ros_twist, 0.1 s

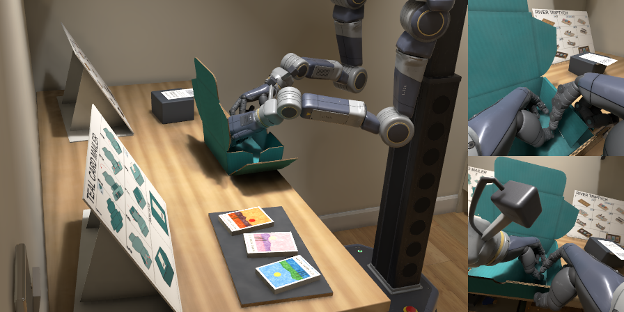R 459 -28 896, 28 42 -87, 96 -20 21, 46, tips 12 7 123, 21 57 126, 8 80 125, -10 40 61, -21 39 58. L 502 -25 860, -2 -57 -82, -99 13 -6, 14, tips 15 -26 124, 15 -67 126, 7 -44 74, -10 -40 66, -22 -39 59. Base. Camera 970 1481 1544, -27 -86 -43, -96 28 3

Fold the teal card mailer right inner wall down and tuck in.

right_twist: {linear: {x: 0.000, y: 0.000, z: 0.000}, angular: {x: 0.00, y: 0.00, z: 0.00}}
right_gripper: {position: 0.045}
right_thumb: {thumb_x: 0.000, thumb_y: 0.000, thumb_z: 0.000}
right_index: {index_x: 0.000, index_y: 0.000, index_z: 0.000}
right_middle: {middle_x: 0.000, middle_y: 0.000, middle_z: 0.000}
right_ring: {ring_x: 0.000, ring_y: 0.000, ring_z: 0.000}
right_little: {little_x: 0.000, little_y: 0.000, little_z: 0.000}
left_twist: {linear: {x: -0.005, y: -0.014, z: 0.003}, angular: {x: 0.00, y: 0.00, z: 0.00}}
left_gripper: {position: 0.014}
left_thumb: {thumb_x: 0.000, thumb_y: 0.000, thumb_z: 0.000}
left_index: {index_x: -0.010, index_y: 0.004, index_z: -0.011}
left_middle: {middle_x: 0.000, middle_y: 0.000, middle_z: 0.000}
left_ring: {ring_x: 0.000, ring_y: 0.000, ring_z: 0.000}
left_little: {little_x: 0.000, little_y: 0.000, little_z: 0.000}
cmd_vel: {linear: {x: 0.000, y: 0.000}, angular: {z: 0.00}}
